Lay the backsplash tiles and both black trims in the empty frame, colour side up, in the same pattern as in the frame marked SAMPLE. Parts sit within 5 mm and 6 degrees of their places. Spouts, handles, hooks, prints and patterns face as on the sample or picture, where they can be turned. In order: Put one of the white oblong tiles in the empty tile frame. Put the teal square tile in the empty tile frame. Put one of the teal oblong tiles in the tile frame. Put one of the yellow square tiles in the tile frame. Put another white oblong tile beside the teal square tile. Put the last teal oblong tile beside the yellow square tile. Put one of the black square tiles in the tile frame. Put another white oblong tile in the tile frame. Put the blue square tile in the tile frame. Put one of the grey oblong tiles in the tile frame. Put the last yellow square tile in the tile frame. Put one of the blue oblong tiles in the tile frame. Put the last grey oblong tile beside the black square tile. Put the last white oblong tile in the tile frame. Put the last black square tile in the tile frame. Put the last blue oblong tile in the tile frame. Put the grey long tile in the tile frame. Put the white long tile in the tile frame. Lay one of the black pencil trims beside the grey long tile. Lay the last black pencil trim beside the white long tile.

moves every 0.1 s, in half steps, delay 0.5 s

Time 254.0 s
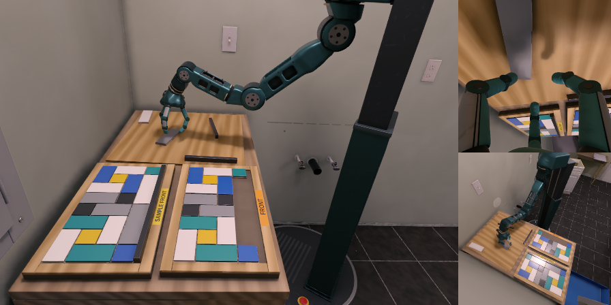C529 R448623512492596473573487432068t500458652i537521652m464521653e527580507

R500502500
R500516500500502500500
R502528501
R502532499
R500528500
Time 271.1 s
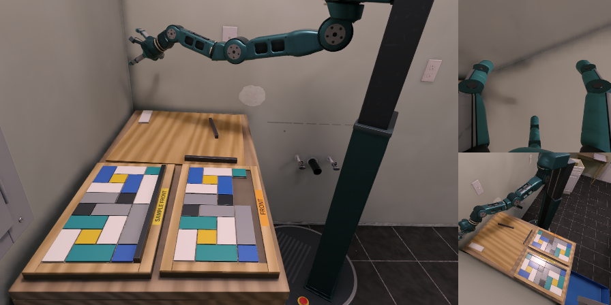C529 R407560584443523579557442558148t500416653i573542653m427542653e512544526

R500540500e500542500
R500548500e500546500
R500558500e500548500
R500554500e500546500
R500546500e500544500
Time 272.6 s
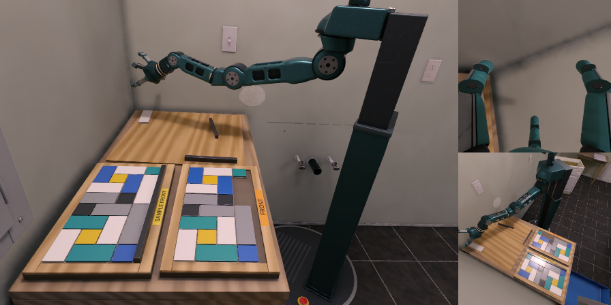C529 R407586584443523579556442558148t500416653i573542653m427542653e512570526

R500548500e500548500
R500546500e500548500
R500546500e500548500
R500548500e500548500
R500544500e500548500
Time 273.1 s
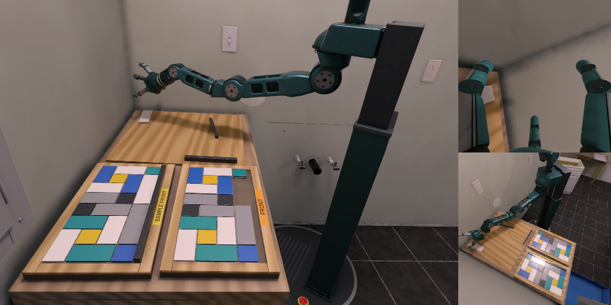C529 R407598584443523579557442558148t500416653i573542653m427542653e512582526

R500534500e500544500
R500522500e500530500
hold
hold
hold
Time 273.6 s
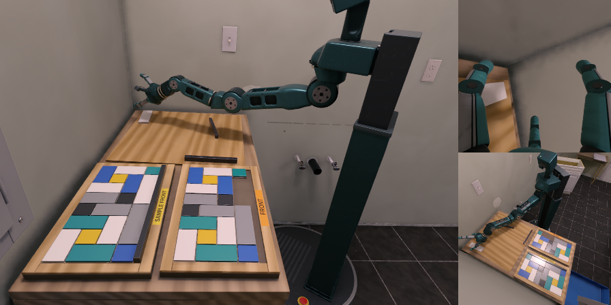C529 R407611584443523579557442558148t500416653i573542653m427542653e512594526

hold
R502518501
R504532501
R504538501
R502530501
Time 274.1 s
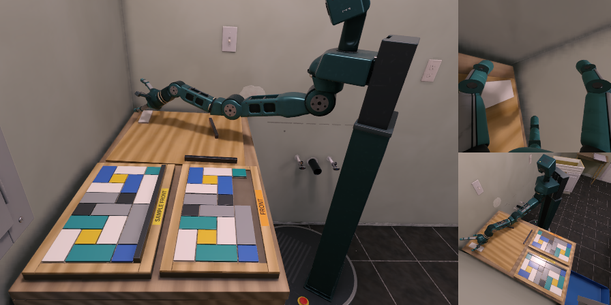C529 R407615584443523579557442558148t500416653i573542653m427542653e512600526

R502520501
R502514499
R504506499
R508502500
R510500501499500498500
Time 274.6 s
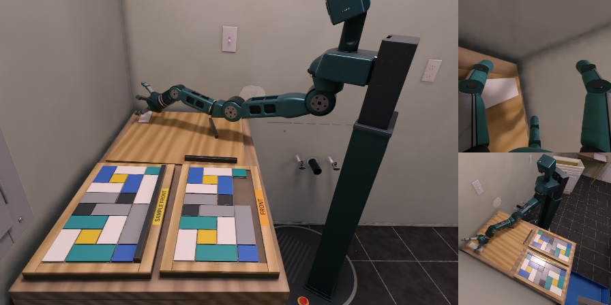C529 R408619584443523579556442558148t500416653i573542653m427542653e512603526

R512500501
R515500500497502495500
R521498500496502493500
R527496501497500489500t500499500
R532498505495500488500
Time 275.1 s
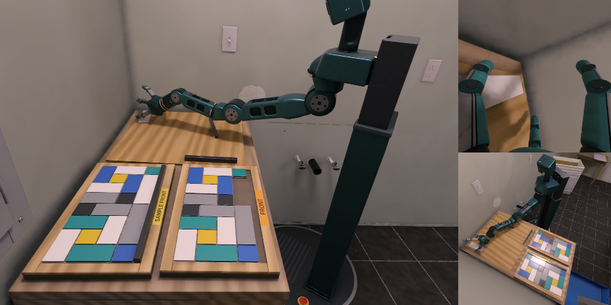C529 R409623584443523579556442558148t500416653i573542653m427542653e513606526

R535498508495500486500
R535498508494500486500
R533498509494500486500
R528496510495500486500t500500499
R526496511497500489500
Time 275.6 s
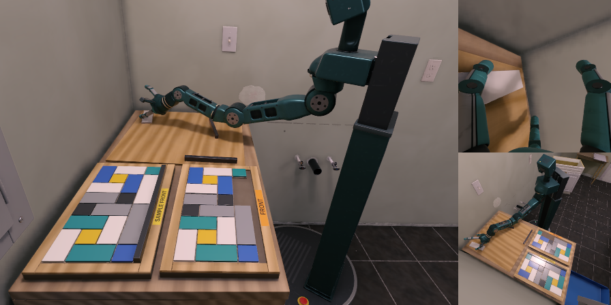C529 R413623584444528578554440559148t500416653i573542653m427542653e515610526

R522498510496500491500
R514498508
R507498504499500496500
R500496500
R495490496t500501501
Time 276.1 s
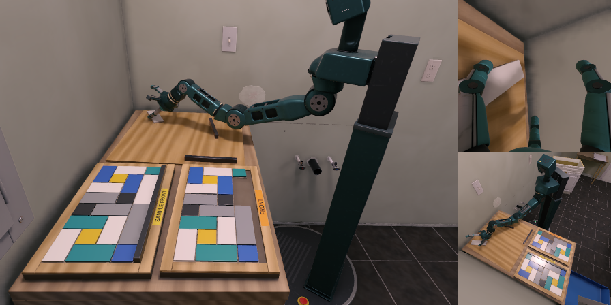C529 R422622586448538577546437563148t500415653i573542653m427542653e517612528

R495480496
R497470497
R498466499
R500470500
R500482500
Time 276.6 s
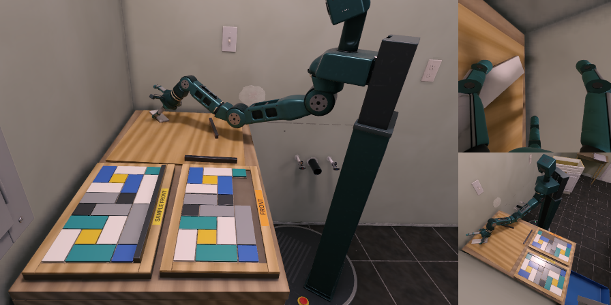C529 R425622588450542576543436564148t500415652i573542653m427542653e517611530

hold
R500500500
hold
hold
R500490500e500488500
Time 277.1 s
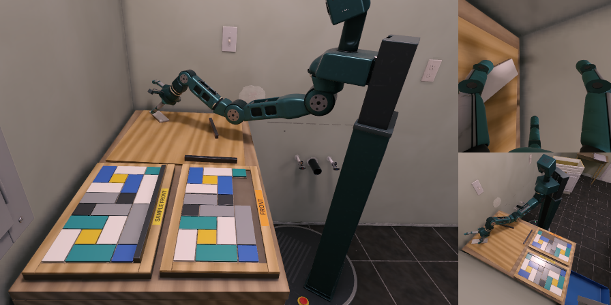C529 R424615587450542576543436564148t500416653i573542653m427542653e516607530

R500474500e500472500
R500456500e500456500
R501454498e500452500
R500458500e500456500
R500474500e500472500
hold
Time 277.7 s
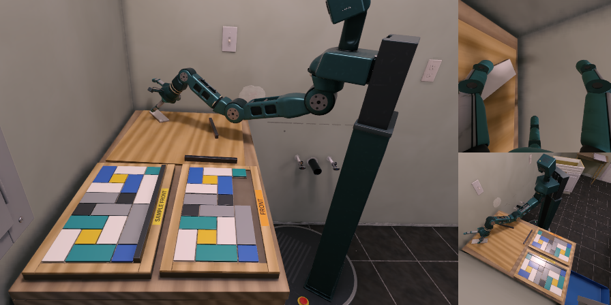C529 R424613587450542576543436564148t500416653i573542653m427542653e515606530

hold
R500498500
hold
hold
R498498501505496497500t500504500i496498500m504498500
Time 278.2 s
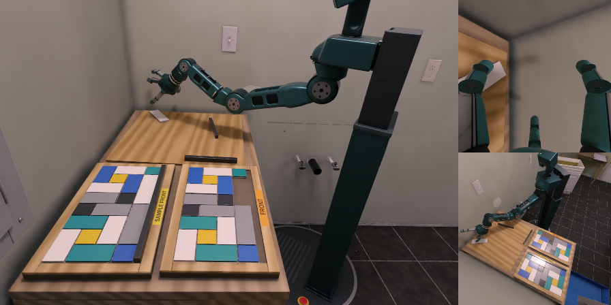C529 R424604587450542576543436564148t500416653i573542653m427542653e515595530

R495498503514492495500t500510500i491495500m509495500
R495498503523486492500t500511500i490494500m510494500
R494500500528480489500t500510499i491495499m509495499
R494498500529476485500t500507500i491495500m509495500
R494502498528476481500t500505500i491495500m510494500
